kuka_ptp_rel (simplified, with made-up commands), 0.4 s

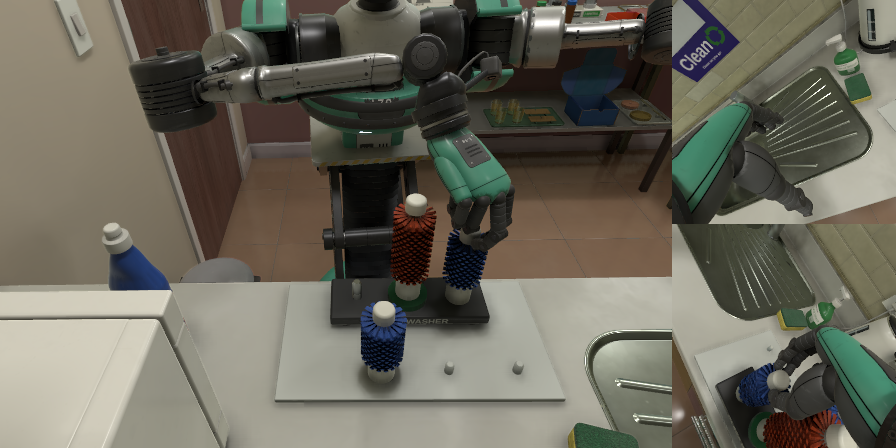R joints 107 24 -84 105 -109 75 -125, 483 71 162, 0 0 -100, 87 49 0, 24, tips 15 26 124, 24 64 125, 6 65 126, -10 42 59, -22 40 53. L joints 110 66 -61 94 81 -96 25, 518 354 322, 0 0 -100, -100 0 0, 96, tips 15 12 123, 21 -106 124, 4 -106 125, -13 -107 122, -28 -104 102. Torso joints 227. Camera 909 -119 546, -76 2 -64, 6 100 -4

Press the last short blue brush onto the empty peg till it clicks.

R: PTP_REL {A1 0.02, A2 0.02, A3 0.01, A4 0.05, A5 0.00, A6 0.02, A7 0.03}
R: GRIP(34.8)
R: SET_thumb({thumb_x -0.1, thumb_y -3.5, thumb_z -0.1})
R: SET_index({index_x 0.0, index_y 5.6, index_z -0.1})
R: SET_middle({middle_x 0.0, middle_y 5.6, middle_z -0.1})
R: SET_ring({ring_x 0.1, ring_y 0.3, ring_z 4.0})
R: SET_little({little_x 0.5, little_y -1.8, little_z 2.5})
